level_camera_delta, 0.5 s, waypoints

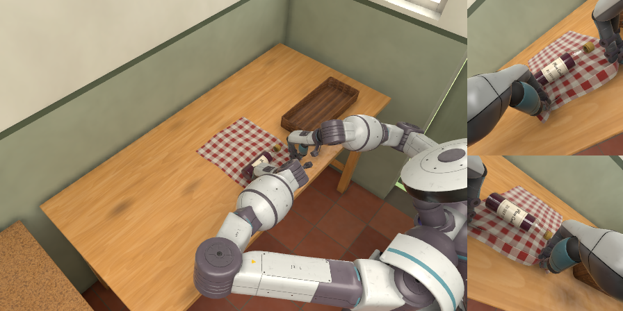R 258 1213 1008, -2 100 2, -72 -3 70, 0, tips 21 46 154, 31 62 155, 7 59 153. L 121 1212 850, -4 100 3, 71 4 -70, 0, tips 20 -51 154, 29 -62 155, 6 -61 154. Base. Camera 1246, 0 77 64, 100 0 0

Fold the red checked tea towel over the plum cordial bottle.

R485461515499500498500t504532487i497480491m500493496 L484464515498500497500t504470487i499520491m501508496 B500500500
